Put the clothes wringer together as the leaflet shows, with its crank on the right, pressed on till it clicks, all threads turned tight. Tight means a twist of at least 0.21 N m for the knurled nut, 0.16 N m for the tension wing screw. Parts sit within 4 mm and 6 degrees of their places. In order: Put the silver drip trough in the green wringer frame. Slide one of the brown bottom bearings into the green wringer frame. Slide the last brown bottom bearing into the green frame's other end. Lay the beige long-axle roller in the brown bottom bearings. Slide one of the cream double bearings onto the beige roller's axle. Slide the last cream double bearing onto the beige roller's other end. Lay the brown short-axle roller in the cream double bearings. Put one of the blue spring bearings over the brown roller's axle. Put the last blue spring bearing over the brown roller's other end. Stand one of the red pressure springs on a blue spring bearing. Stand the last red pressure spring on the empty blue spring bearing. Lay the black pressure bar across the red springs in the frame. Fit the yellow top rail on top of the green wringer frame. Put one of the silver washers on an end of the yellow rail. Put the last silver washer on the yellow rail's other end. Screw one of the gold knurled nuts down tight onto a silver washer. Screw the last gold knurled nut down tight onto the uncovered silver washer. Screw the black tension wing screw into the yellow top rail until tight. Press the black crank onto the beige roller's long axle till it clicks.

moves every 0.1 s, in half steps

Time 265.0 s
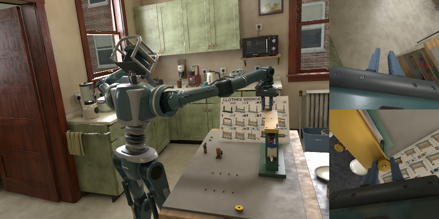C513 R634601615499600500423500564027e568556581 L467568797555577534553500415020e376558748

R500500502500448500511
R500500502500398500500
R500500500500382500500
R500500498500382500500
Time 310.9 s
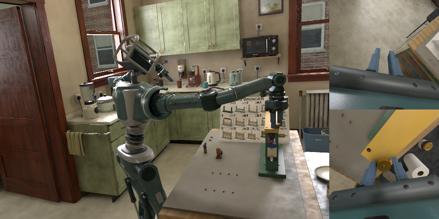C513 R618601542500600499575501566038e544561542 L507568787561577519530500405020e406558763

R500500500502414500500
R500500500500446500500
R500500500500474500500
R500500500500492500500
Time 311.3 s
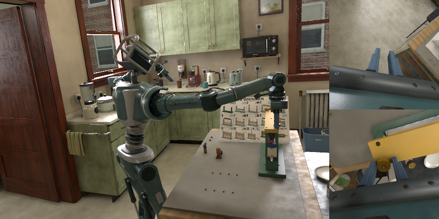C513 R618601542500600500538500592038e544562542 L507568787561577519530500405020e406558763

R500500500
hold
R500500500500508500483
R500500500500550500500
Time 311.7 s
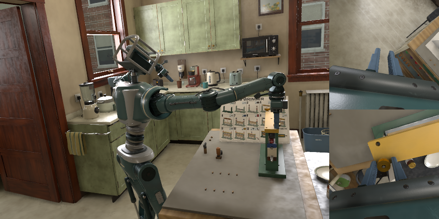C513 R617601542500600500544500590030e544562542 L507568787561577519530500405020e406558763

R500500498500594500500
R502500500500614500500e500494502
R500500500500618500500
R500500500500618500492
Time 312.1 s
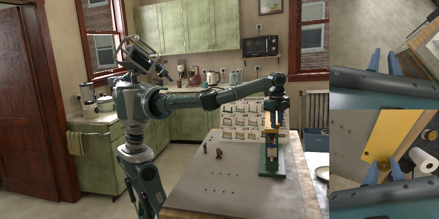C513 R618601542500600500596501527028e544561542 L507568787561577519530500405020e406558763

R500500500500618500500
R500500500500618500500
R500500500500618498500
R498500500500618498500
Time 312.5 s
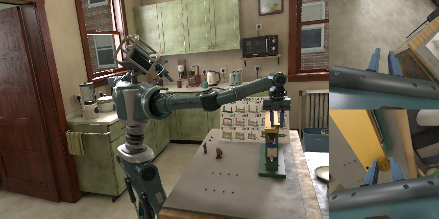C513 R618601542500600500582500442028e544562542 L507568787561577519530500405020e406558763

R498500500500618500500
R498500500500618500500e500494500
R498500500500618500500
R498500501500618500500
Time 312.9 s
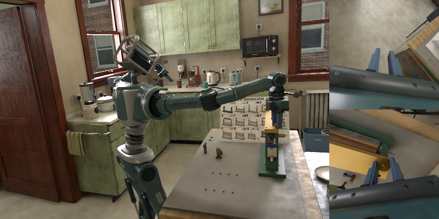C513 R618601542500600500506500400027e544561542 L507568787561577519530500405020e406558763

R498500501500614500504
R498500501500596500500
R500500502500574500500
R500500502500566500500
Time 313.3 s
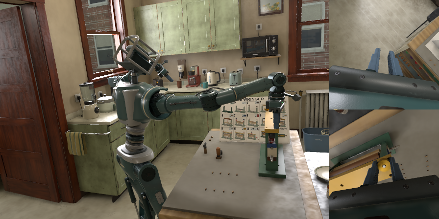C513 R618601541500600499443499418027e544562542 L507568787561577519530500404020e406558763

R500500502500564500500
R500500502500562500500
R500500502500562500500
R500500502500564500500
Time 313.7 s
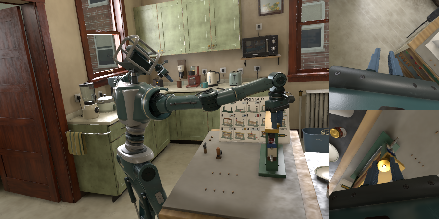C513 R618601541499600499414499449027e544562542 L507568787561577519530500404020e406558763

R500500502500564498500
R500500502500562498500
R500500502500562500500e498494500
R500500502500562500500
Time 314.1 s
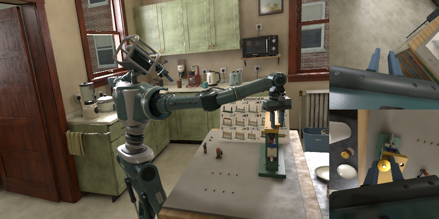C513 R618601541499600499400499500027e544561542 L507568787561577519530500405020e406558763

R500500502500562498500
R500500502500564498500
R500500502500564500500
R500500502500564500500
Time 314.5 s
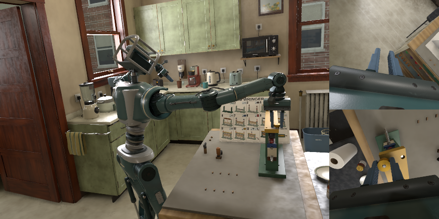C513 R618601541499600499411500546027e544561542 L507568787561577519530500405020e406558763

R500500502500562500500
R500500502500562498500
R500500502500564498500
R500500502500562500500
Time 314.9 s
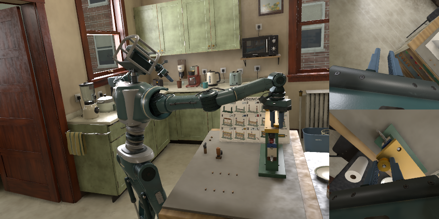C513 R618601541500600500438500578027e544562542 L507568787561577519530500405020e406558763

R500500502500554500500
R500500502500534500500
R500500502500514500500
R500500500500496500500
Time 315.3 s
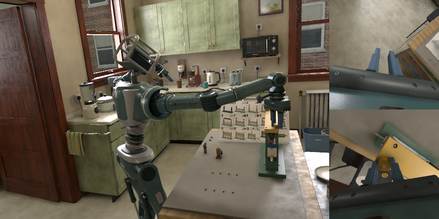C513 R618601542500600499459500591027e544562542 L507568787561577519530500405020e406558763

hold
hold
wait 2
R500500502500504500500
R500500500500510500500
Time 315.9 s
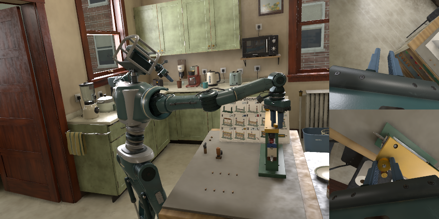C513 R618601541500600499458500591027e544562542 L507568787561577519530500405020e406558763

hold
R500500500500506500500
hold
hold
R500500500500504500511
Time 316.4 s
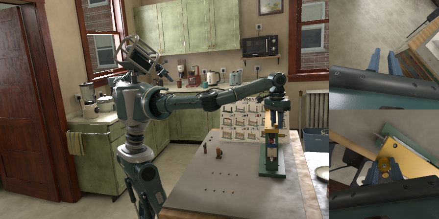C513 R618601542500600499461500592027e544562542 L507568787561577519530500405020e406558763

hold
hold
hold
R500486500
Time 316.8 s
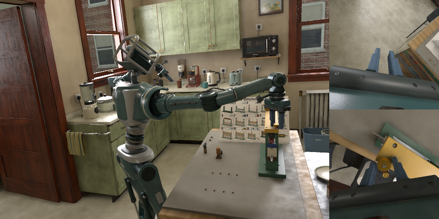C513 R618601542500600499462500592038e544562542 L507568787561577519530500405020e406558763

R500464502
R483448519500490500500
R457442549500474500500
R442448564500466500500
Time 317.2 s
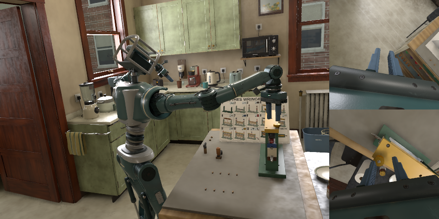C513 R613591547500600500454500589038e543560540 L507568787561577519530500405020e406558763

R439462566500466500500
R444472565500468500500e476498478
R450478564500460502500e481488485
R459486562501444502500
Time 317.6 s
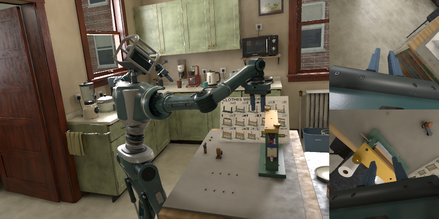C513 R601584561501600499432501573038e538560535 L507568787561577519530500405020e406558763

R475500554501432502500
R495516540500426502500
R508524529500424502500
R513528524501424502500
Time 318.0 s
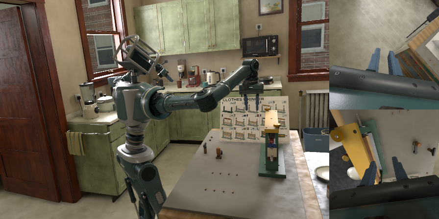C513 R599586570500600499404500527038e539560536 L507568787561577519530500405020e406558763

R510528525502424500500
R506528526500424500500
R499528529500426500500e501496502
R493528529500426500500
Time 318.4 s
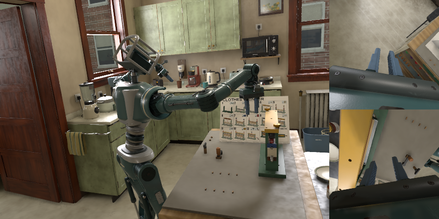C513 R600592576499600499404499471038e540560538 L507568787561577519530500405020e406558763

R487526530500424500500
R482528533500424500500
R477528536502424500500
R468528538502424500500
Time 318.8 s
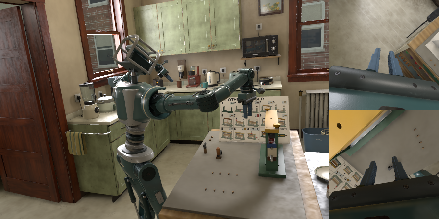C513 R597598583500600500436500423038e540561537 L507568787561577519530500405020e406558763

R457528541500426500500
R450528546500426500500
R443528548500424500500
R439526549500424500500
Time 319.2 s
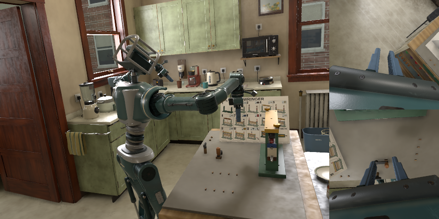C513 R586605593500600500489500401038e539564536 L507568787561577519530500405020e406558763

R433528550500426500500
R428528551502426500500e500498502
R423528554501426502500e505494505
R417528556500424502500e512494511
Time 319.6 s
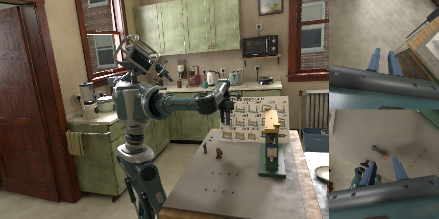C513 R570611604500600500544500410038e539563536 L507568787561577519530500405020e406558763

R414538560500426500500e518494519
R418550561500430500500e526488529
R426562559500438502500e534490537
R440568554501448502500
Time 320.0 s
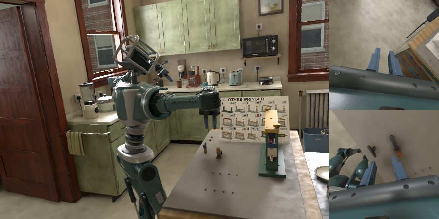C513 R554619616501600499581499441038e545561543 L507568787561577519530500405020e406558763

R455562541502464500500
R474544525502480500500
R487526513502490500500
hold
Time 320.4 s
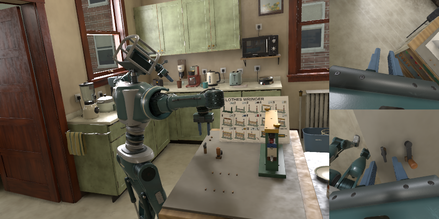C513 R545632624500600500593500463038e550562550 L507568787561577519530500405020e406558763

R500502502500500500500
R502500500
hold
R500508498500500500490
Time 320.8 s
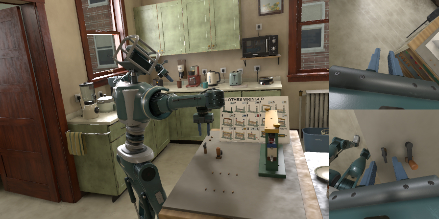C513 R545632624500600500593500463038e550562550 L507568787561577519530500405020e406558763

R499524496
R497540495500498500500
R497548495
R497548495
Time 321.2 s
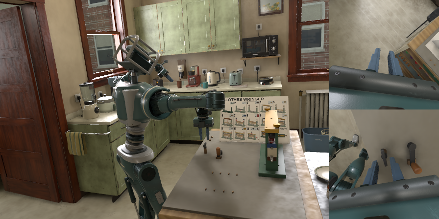C513 R545640623500600500593500464028e551565550 L507568787561577519530500405020e406558763

R499540498
R500528500
R502516500
R500508500
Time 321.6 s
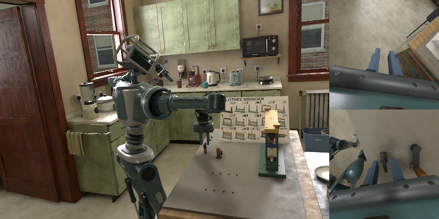C513 R545646622500600500593500464028e552568551 L507568787561577519530500405020e406558763

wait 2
R500500500
hold
R500500500500500500496
hold
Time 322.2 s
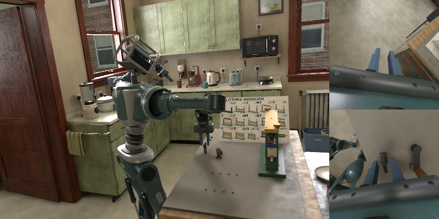C513 R545647622500600500593500464028e552568551 L507568787561577519530500405020e406558763

R500500500500500500496
R500500500500500500496
R500500500500500500496
R500500500500500500496
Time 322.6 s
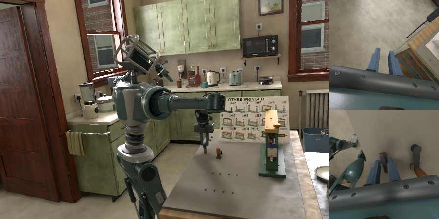C513 R545647622500600500593500464019e552568551 L507568787561577519530500405020e406558763

R500500500500500500496
R500500500500500500496
R500500500500500500496
R500500500500500500497
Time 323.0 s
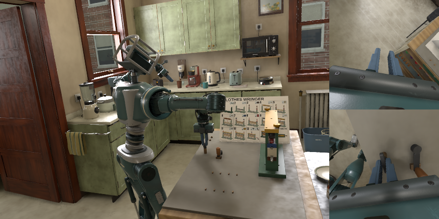C513 R545647622500600500593500464011e552568551 L507568787561577519530500405020e406558763

R500500500500500500497
hold
R500500500500500500497
hold
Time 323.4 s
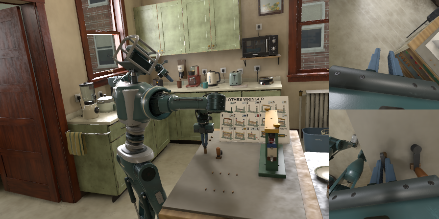C513 R545647622500600500593500464007e552568551 L507568787561577519530500405020e406558763

R500492500
R500480500
R500466500e496480493
R500456498e493482494
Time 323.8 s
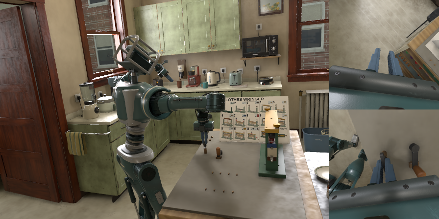C513 R545644623500600500593500464007e551566551 L507568787561577519530500405020e406558763

R510440492e486482482
R524422479
R544416461
R565428443
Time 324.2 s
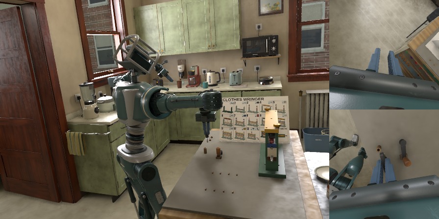C513 R550627618500600500593500464007e545563543 L507568787561577519530500405020e406558763

R580438431
R585444426
R587446426
R587446426
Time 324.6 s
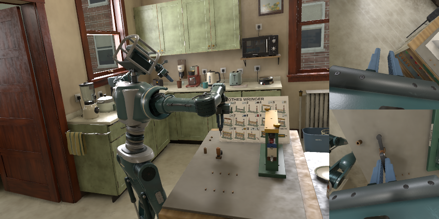C513 R566615604499600501593501464007e537566534 L507568787561577519530500404020e406558763

R585452428
R581464429
R567476442
R548490462
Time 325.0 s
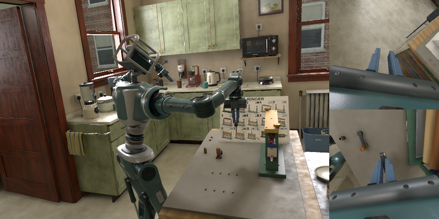C513 R585605587499600501593501464007e535566532 L507568787561577519530500404020e406558763

R527498480
hold
R502500499
hold
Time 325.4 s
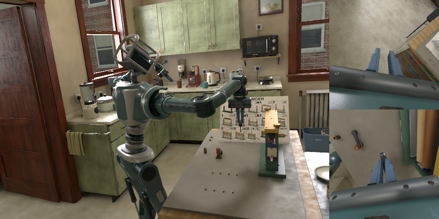C513 R588605584500600500593500464007e536566533 L507568787561577519530500405020e406558763

hold
hold
B501501500
B508505500
B520513499
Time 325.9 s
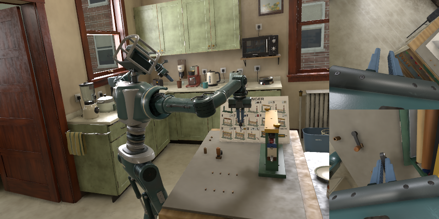C513 R589605586500600500593500464007e536566534 L508568788562576519530500404020e407558765

B532521498
B538525498
B536523499
B526517499
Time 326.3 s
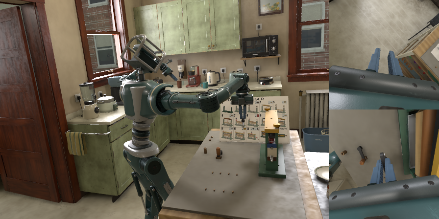C513 R597605604500600500593500464007e543566550 L517569807561577519529500404020e415558781

B512507500
hold
hold
hold
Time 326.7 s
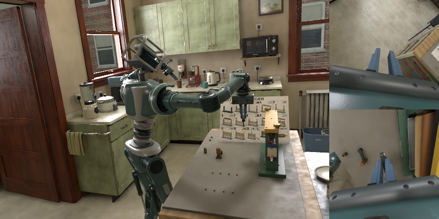C513 R598605604500600500593500463007e545566553 L518568807562577519529500404020e417558784

hold
hold
hold
hold
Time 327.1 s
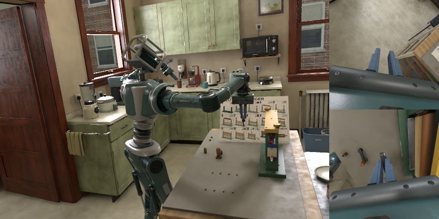C513 R598605604500600500593500463007e545566553 L518568807562577519529500404020e417558784

hold
hold
R511466490
R522428478
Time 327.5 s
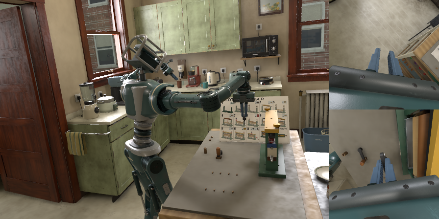C513 R600600603500600500593500463007e545565553 L518568807561577519529500404020e417558784

R532398471
R542388463
R562408445e523456532
R581444427e524454537
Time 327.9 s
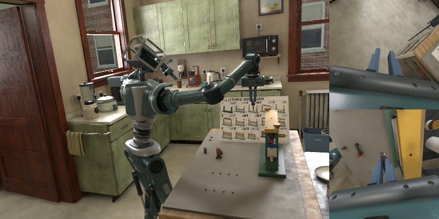C513 R611579593500600501593501464007e550558559 L518568807562577519529500404020e417558784

R587488420e521468534
R579524428
R555536449
R532532471
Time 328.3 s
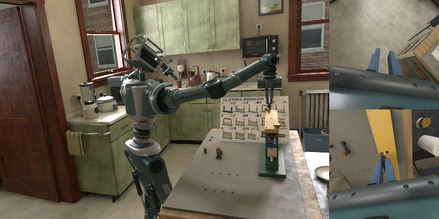C513 R624582580499600501593501463007e555553566 L518568807561577519529500404020e417558784

R513518487
hold
hold
hold
R500514500
